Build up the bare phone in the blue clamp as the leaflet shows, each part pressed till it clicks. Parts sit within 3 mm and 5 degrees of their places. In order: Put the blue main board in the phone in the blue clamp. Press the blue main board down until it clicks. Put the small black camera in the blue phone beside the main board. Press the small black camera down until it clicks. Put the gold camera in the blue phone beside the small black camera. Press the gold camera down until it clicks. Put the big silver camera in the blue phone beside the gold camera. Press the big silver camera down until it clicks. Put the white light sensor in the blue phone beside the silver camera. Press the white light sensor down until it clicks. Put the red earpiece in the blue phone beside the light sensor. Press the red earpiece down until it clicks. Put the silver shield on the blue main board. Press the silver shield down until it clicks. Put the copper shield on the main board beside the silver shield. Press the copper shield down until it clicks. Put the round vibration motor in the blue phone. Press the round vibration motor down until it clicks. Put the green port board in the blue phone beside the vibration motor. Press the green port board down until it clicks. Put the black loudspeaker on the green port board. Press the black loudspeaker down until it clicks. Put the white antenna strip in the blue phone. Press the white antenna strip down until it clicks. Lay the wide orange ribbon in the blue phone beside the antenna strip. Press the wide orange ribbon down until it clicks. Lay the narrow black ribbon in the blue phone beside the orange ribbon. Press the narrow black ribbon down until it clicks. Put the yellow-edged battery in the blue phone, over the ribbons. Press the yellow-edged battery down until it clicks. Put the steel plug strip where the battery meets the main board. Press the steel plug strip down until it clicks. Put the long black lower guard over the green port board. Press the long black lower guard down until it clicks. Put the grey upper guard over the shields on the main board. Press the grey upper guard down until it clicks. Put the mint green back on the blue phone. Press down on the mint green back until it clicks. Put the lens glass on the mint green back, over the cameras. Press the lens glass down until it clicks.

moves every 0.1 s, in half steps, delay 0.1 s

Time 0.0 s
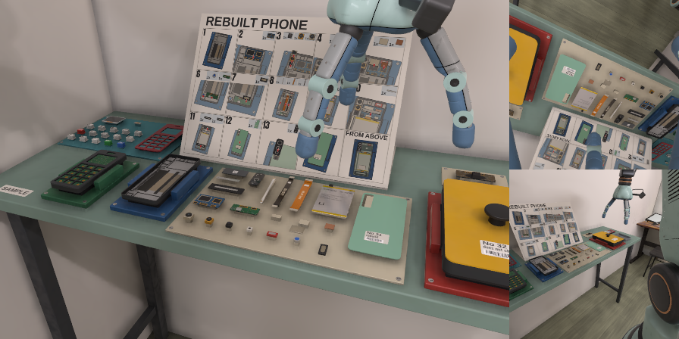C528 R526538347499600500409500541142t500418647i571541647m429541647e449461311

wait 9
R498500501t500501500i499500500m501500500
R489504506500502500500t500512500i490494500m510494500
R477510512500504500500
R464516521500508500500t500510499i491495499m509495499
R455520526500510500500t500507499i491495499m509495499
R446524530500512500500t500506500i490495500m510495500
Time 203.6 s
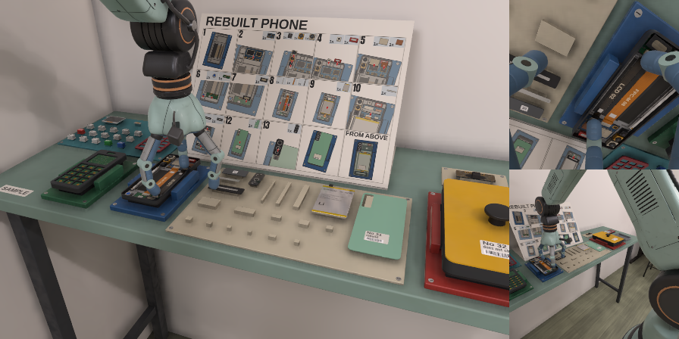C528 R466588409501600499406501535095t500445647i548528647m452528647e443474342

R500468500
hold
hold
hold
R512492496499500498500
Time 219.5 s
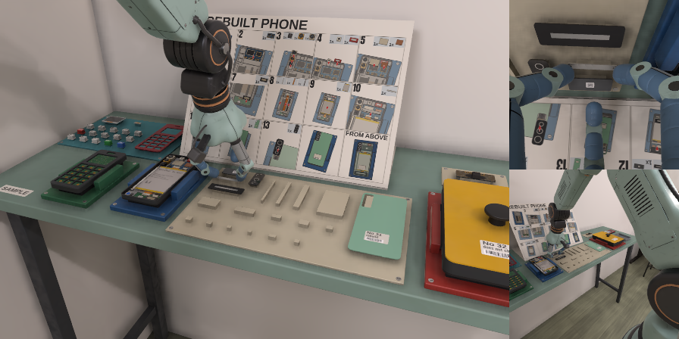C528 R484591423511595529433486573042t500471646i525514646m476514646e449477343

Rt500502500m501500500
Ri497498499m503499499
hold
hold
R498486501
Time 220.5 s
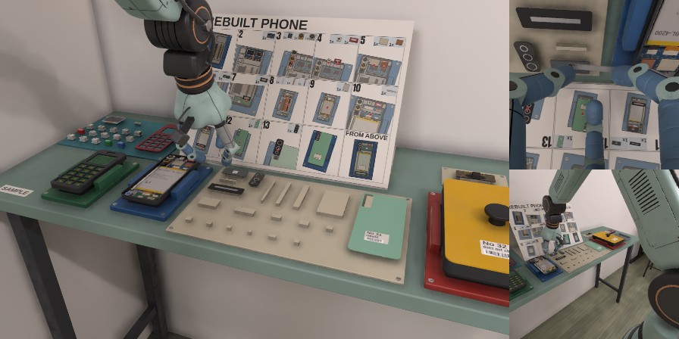C528 R476583424511595529431486571037t500471647i523514646m479513645e445474340

R429504514501494502500
R443510511501496502500
R467518506
R486520503500498500500
R496512502
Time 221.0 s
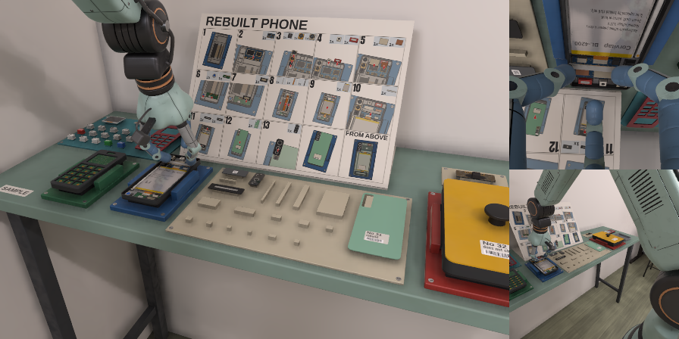C528 R461586427510595529429486569037t500471647i523514646m479513645e439473341

R500504500
Ri501499500m498501501
hold
hold
hold
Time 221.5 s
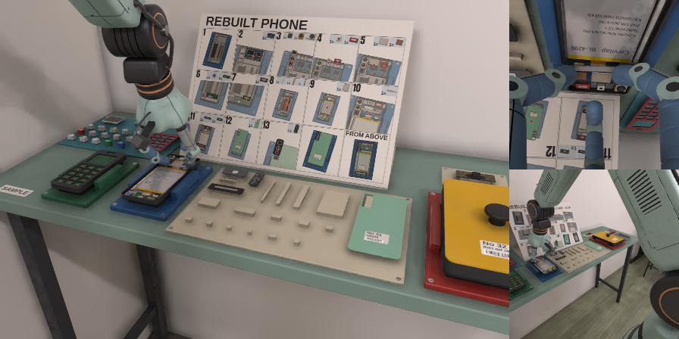C528 R461587427509595530429486569038t500473646i524514647m477514646e439473342

Rt500497500i503500500m497501500
R500500500t500495500i505502500m495502500
hold
Rt500496501
Rt500496501i501501500
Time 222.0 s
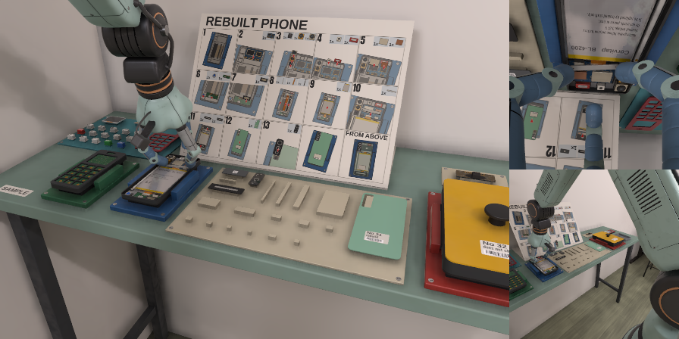C528 R461587427509595530429486569046t500470646i528515647m473516646e439473342

hold
Rt500495501
R500492500492502502500
R501480502482506505500i500501500
R500474504479506507500t500499501
R497476504479506507500t500501500
R499482503487504505500t500502500
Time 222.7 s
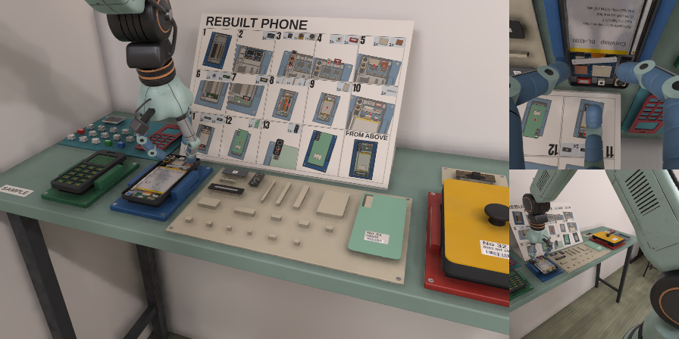C528 R461583427507598519431491572050t500466647i528516647m472516646e439475344

hold
hold
R500504500t500503500i498499500m502499500
R500508500500498500500t500512500i490494500m510495500
R500512500500496500500t500512500i490494500
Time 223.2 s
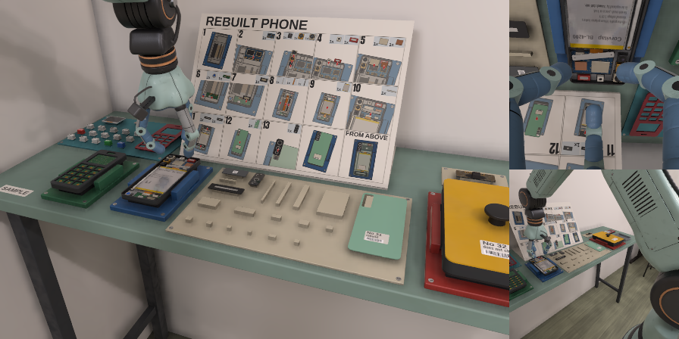C528 R461581427506599513433494574048t500468647i528516646m473516646e440476345

R500514500500496500500t500503499i497498499m503499499
R500514500500496500500t500502499i497498499m503498499
R499514498500496500500t500502500m501499500
R499514498500496500500t500504500i497498500m502498500
R500512500500496500500
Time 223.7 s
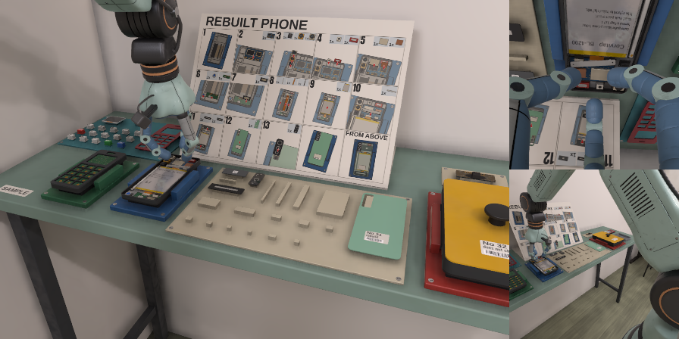C528 R461585427505599513430494571028t500478646i519511646m481511646e440477347

R500510500m501499500
R500508500500498500500t500501500
R500506500i499500500m501500500
R500504500500498500500t500499501i500500501m501500501
hold
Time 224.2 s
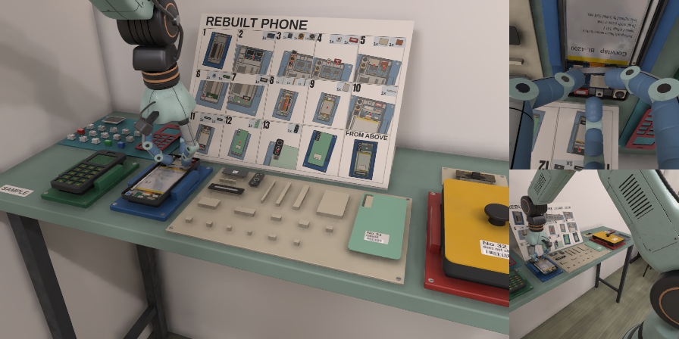C528 R461587427505599513428494569023t500481646i517510646m482510646e441478348

Rt500498500
Rt500498500
hold
hold
R502502499499506498500i501501501
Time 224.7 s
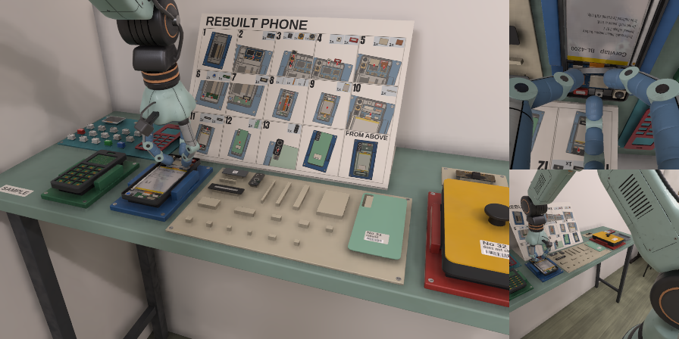C528 R461587427505599513428494569023t500480646i516509646m483510647e441478348

R502502499499512498500i502501501
R502504499500514500500
R502504499500514500500
R502502499500514500500t500499501
R502502499500514500500
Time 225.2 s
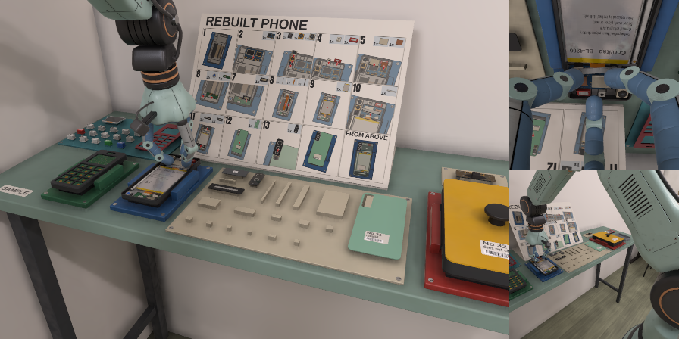C528 R461587427506599513435495575024t500480646i517510647m483510647e440478348

R502504499500514500500
R503504501500514500500
Ri501501500
hold
R500500500
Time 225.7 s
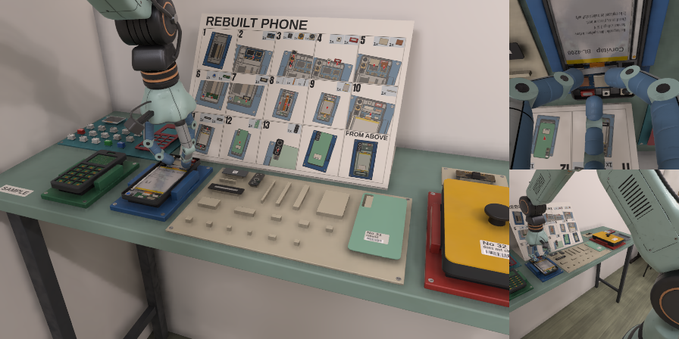C528 R462587427508599512443494582024t500480647i518510647m483510647e440478348

R500498500
R500494500t500499500
R500488500t500500499i499500500
R500484500
R500484500t500501500
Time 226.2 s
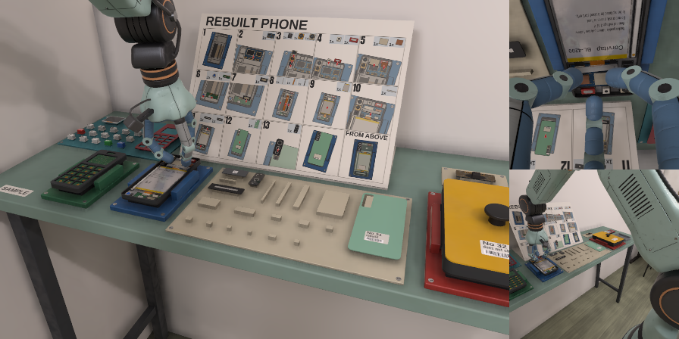C528 R462586427508599512443495582025t500479647i518511647m483510647e440478347

R500482500
R500484500
R501490502
hold
R500500500
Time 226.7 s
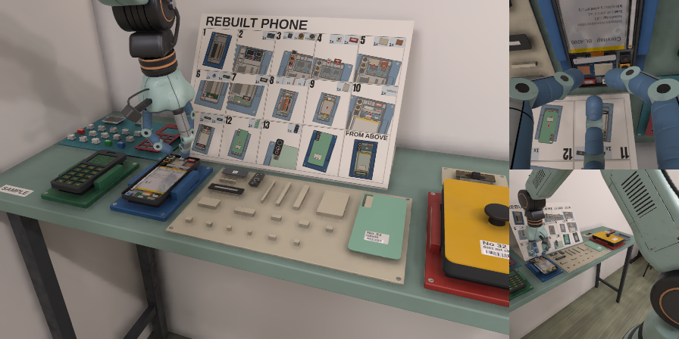C528 R462582427508599512443495582024t500480647i517510646m483510647e440476346

hold
hold
R498504501500496500500
R498508501500492500500
R500512500500492500500
R500512500500492500500
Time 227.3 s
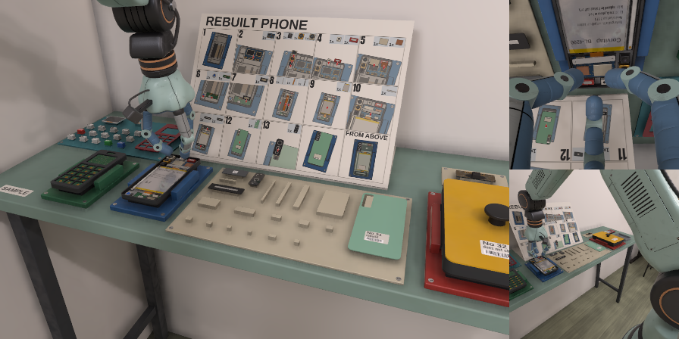C528 R461583427507599512441495581024t500480647i517510646m483510647e440477346

R498512501498490501500
R498512501498490501500
R500512500500490500500
R500512500500492500500
R500510500
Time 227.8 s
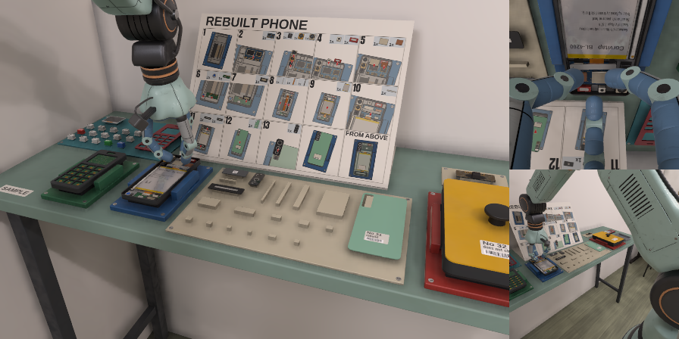C528 R461586427506599512434495575024t500480647i517510646m483510647e440478348

R500508500
R500504500502504499500
R500504500500508500500
R500504500500508500500
R502506499500506500500
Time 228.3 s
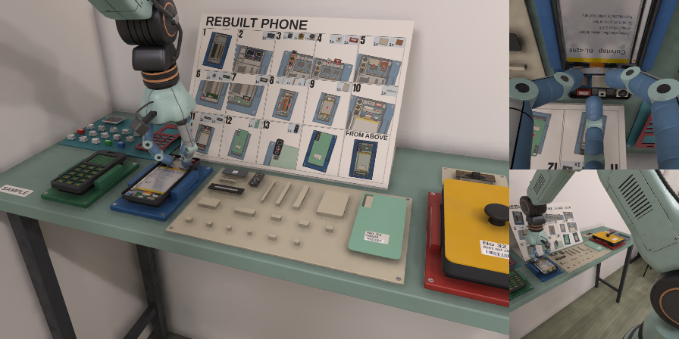C528 R461587427506599512435495576024t500480647i517510646m483510647e440478348

R500510500500504500500
R500514500t500499500i500499501
R500518500
R500522500i501499501
R500528500
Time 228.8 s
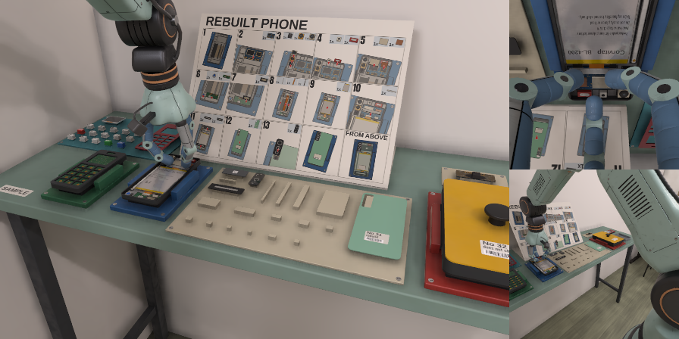C528 R461588427507599512437495578024t500480646i517510646m483510647e440479348

R501502502
hold
hold
hold
hold
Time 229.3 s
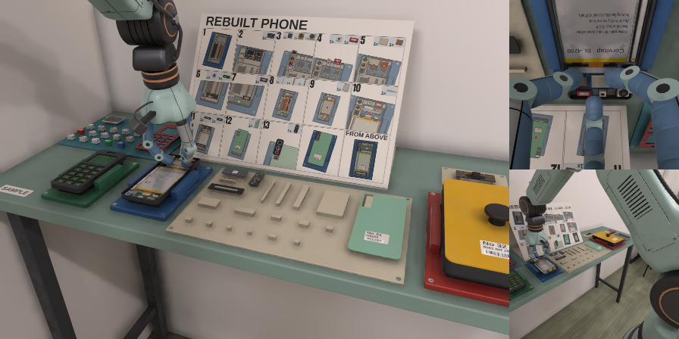C528 R461587427506599512437495578024t500480646i517510646m483510647e440479348

hold
R502490499
R502480499
R500482500
hold
Ri499500500
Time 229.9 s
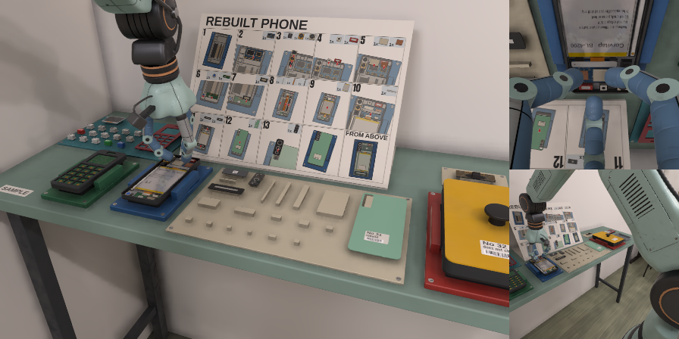C528 R461585427507599512437495578025t500480646i518510647m483510647e440477347

hold
R502498499t500494500i505503500m495503500
R505490497t500483500i515509500m485509500
R514482493504500498500t500479500i519511500m481511500
R536484482508498498500
R554490470512496496500
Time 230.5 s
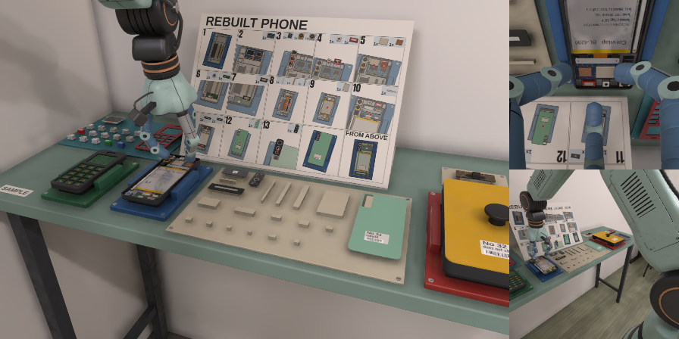C528 R463583426507599513437494578052t500465647i529516647m471517647e440476346

R565496464513496495500
R566500466513498495500
R559500470512498496500
R547500473509498495500
R536500482507498496500
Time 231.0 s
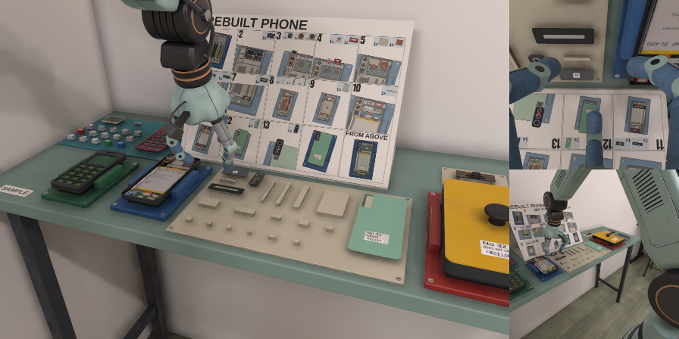C528 R479581418509596525435487575069t500457647i537521647m463522647e444471337

R525500487
R512500494502500499500
hold
hold
R500512500
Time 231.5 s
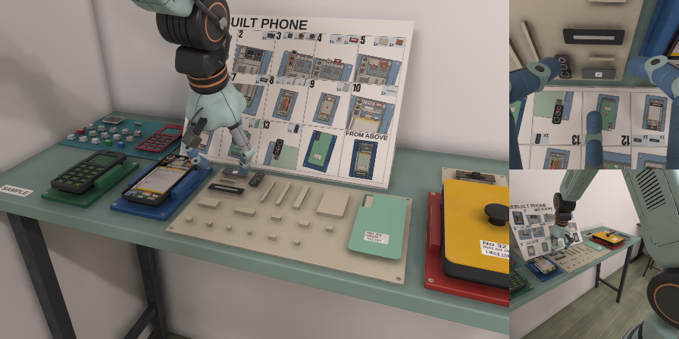C528 R485581415511595529434485573069t500457647i537521647m463522647e446470335

R500526500
R498534501
R498536501
R500530500
R500522500
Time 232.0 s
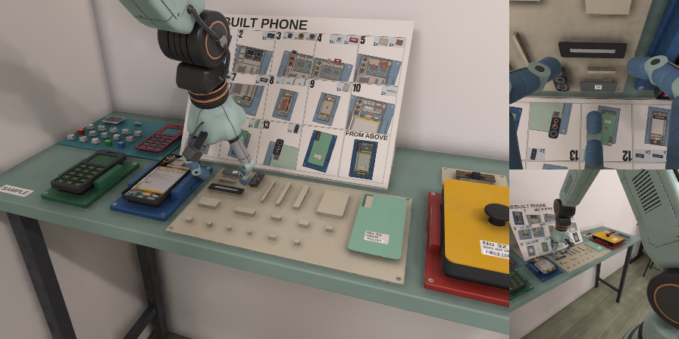C528 R484588415511595528434486573069t500457647i537521647m463522647e447473338

hold
hold
hold
Rt500505500i495497500m505497500
R500502500
Rt500505500
